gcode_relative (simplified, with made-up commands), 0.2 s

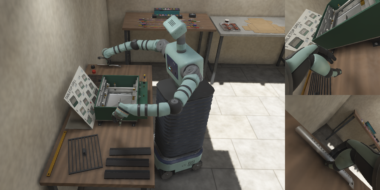R 446 -701 14, 0 0 -100, -40 -92 0, 13, tips 13 28 104, 18 54 105, 3 54 105. L 597 258 132, 0 0 -100, -34 94 0, 27, tips 13 -19 105, 18 -59 106, 4 -59 105. Base. Camera 825 1362 1176, -27 -76 -59, -94 33 1

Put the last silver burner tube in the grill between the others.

T1 G91 G1 X0.8 Y5.9 Z17.4 A0.0 B-0.1 C1.8 S0.5
